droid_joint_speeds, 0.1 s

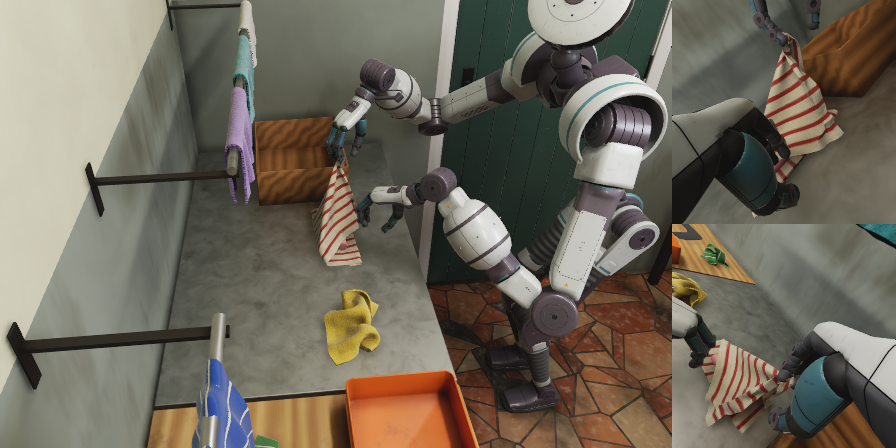R joints 65 36 -24 121 51 -87 12, 694 -135 1013, 10 8 -99, 82 56 13, 38, tips 21 29 153, 30 88 154, 5 87 155. L joints 41 24 -28 131 17 -78 18, 626 49 878, 25 -10 -96, -88 40 -27, 38, tips 21 -28 153, 30 -87 155, 6 -87 154. Torso joints 438. Base. Camera 867 1406 1913, -7 -79 -60, -100 9 -1

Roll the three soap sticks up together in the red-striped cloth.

[0.11, -0.07, -0.04, -0.02, -0.30, -0.10, 0.30, 0.68, 0.000, 0.000, 0.000, 0.000, 0.000, 0.000, 0.000, 0.000, 0.000, -0.20, -0.29, -0.12, -0.01, -0.83, 0.10, 0.35, 0.68, 0.000, 0.000, 0.000, 0.000, 0.000, 0.000, 0.000, 0.000, 0.000, 0.000, 0.000, 0.000, 0.00]
